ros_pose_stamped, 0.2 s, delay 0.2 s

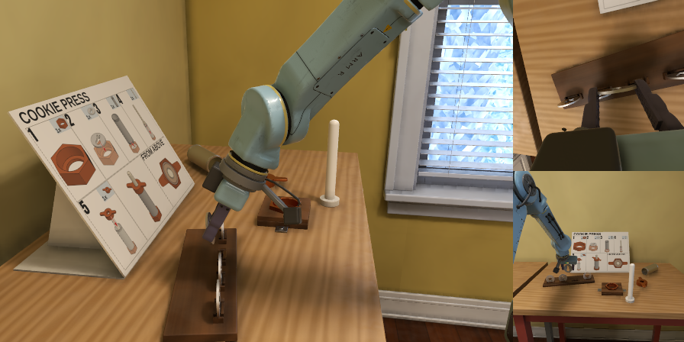R 641 -16 957, 45 13 -88, 13 -99 -8, 47. Base. Camera 472 556 1256, 17 -93 -33, -98 -18 0
pose: {position: {x: 0.6414, y: -0.0158, z: 0.9571}, orientation: {x: -0.969, y: -0.053, z: -0.237, w: 0.054}}
gripper: {position: 0.0472}
base: {forward: 0.0000, left: 0.0000, turn_left: 0.000}

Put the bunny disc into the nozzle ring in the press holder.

pose: {position: {x: 0.6544, y: 0.0422, z: 0.9726}, orientation: {x: -0.992, y: 0.026, z: -0.106, w: 0.061}}
gripper: {position: 0.0376}
